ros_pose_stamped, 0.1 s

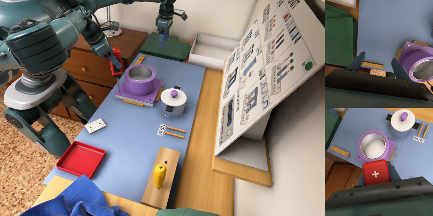R 321 76 204, 40 30 -87, 59 -80 0, 42. L 436 369 180, -1 0 -100, 0 -100 0, 76. Base. Camera 661 -544 654, -15 68 -71, 96 28 7
right_pose: {position: {x: 0.3205, y: 0.0758, z: 0.2044}, orientation: {x: -0.918, y: -0.301, z: -0.246, w: 0.083}}
right_gripper: {position: 0.0419}
left_pose: {position: {x: 0.4359, y: 0.3690, z: 0.1797}, orientation: {x: -1.000, y: 0.001, z: 0.003, w: 0.001}}
left_gripper: {position: 0.0756}
base: {forward: 0.0000, left: 0.0000, turn_left: 0.000}

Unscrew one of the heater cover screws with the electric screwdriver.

right_pose: {position: {x: 0.3221, y: 0.0766, z: 0.1975}, orientation: {x: -0.917, y: -0.302, z: -0.246, w: 0.083}}
right_gripper: {position: 0.0321}
left_pose: {position: {x: 0.4356, y: 0.3686, z: 0.1796}, orientation: {x: -1.000, y: 0.001, z: 0.003, w: 0.001}}
base: {forward: 0.0000, left: 0.0001, turn_left: 0.000}
